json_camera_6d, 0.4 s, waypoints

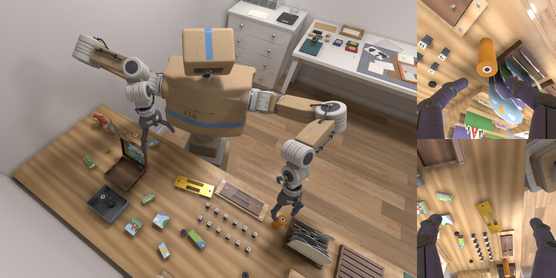R -206 4 852, 12 68 72, 69 -57 43, 126, tips 0 -74 146, 0 74 147. L 297 299 792, 7 82 57, 97 -20 17, 54, tips 0 35 146, 0 -35 146. Base. Camera 945, 3 -58 -81
{"right": {"position": [-0.206, 0.004, 0.852], "rotation": [-0.711, -0.450, 0.541, 0.694, -0.575, 0.434], "gripper": 0.126, "thumb": [0.000, -0.074, 0.146], "index": [0.000, 0.074, 0.147]}, "left": {"position": [0.297, 0.299, 0.792], "rotation": [-0.252, -0.540, 0.803, 0.965, -0.198, 0.170], "gripper": 0.054, "thumb": [0.000, 0.035, 0.146], "index": [0.000, -0.035, 0.146]}, "base": [0.000, 0.000, 0.000]}

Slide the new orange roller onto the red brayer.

{"right": {"position": [-0.207, 0.003, 0.852], "rotation": [-0.711, -0.449, 0.541, 0.694, -0.575, 0.434], "gripper": 0.126, "thumb": [0.000, -0.074, 0.146], "index": [0.000, 0.074, 0.147]}, "left": {"position": [0.298, 0.323, 0.821], "rotation": [-0.251, -0.540, 0.803, 0.966, -0.197, 0.169], "gripper": 0.054, "thumb": [0.000, 0.036, 0.146], "index": [0.000, -0.036, 0.146]}, "base": [0.000, 0.000, 0.000]}
